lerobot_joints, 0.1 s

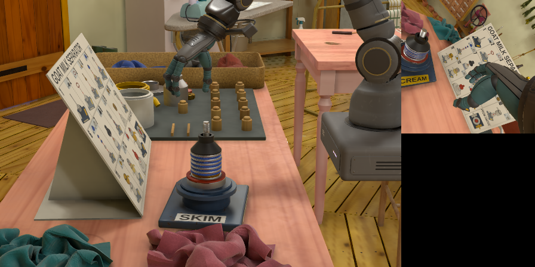R joints 26 20 61 100 -34 36 21, 499 223 1012, 2 -4 -100, 88 47 0, 53, tips 12 6 105, 18 72 105, 3 72 105. Torso joints 510. Base. Camera 466 1541 1343, 1 -95 -31, -100 -1 0
{"j1.pos": 25.5, "j2.pos": 20.1, "j3.pos": 60.9, "j4.pos": 99.8, "j5.pos": -34.2, "j6.pos": 36.2, "j7.pos": 21.0, "grip.pos": 66, "thumb_x.pos": 12.4, "thumb_y.pos": 6.1, "thumb_z.pos": 104.7, "index_x.pos": 18.2, "index_y.pos": 72.1, "index_z.pos": 105.1, "middle_x.pos": 3.1, "middle_y.pos": 72.1, "middle_z.pos": 105.0, "t1.pos": 510.2, "forward.pos": 0.0, "left.pos": 0.0, "turn_left.pos": 0.0}

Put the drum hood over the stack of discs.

{"j1.pos": 38.8, "j2.pos": 15.8, "j3.pos": 62.3, "j4.pos": 105.0, "j5.pos": -27.3, "j6.pos": 32.3, "j7.pos": 14.7, "grip.pos": 66, "thumb_x.pos": 12.6, "thumb_y.pos": 6.3, "thumb_z.pos": 104.6, "index_x.pos": 18.1, "index_y.pos": 72.3, "index_z.pos": 105.1, "middle_x.pos": 3.2, "middle_y.pos": 72.3, "middle_z.pos": 105.0, "t1.pos": 510.2, "forward.pos": -0.1, "left.pos": 0.0, "turn_left.pos": 0.0}
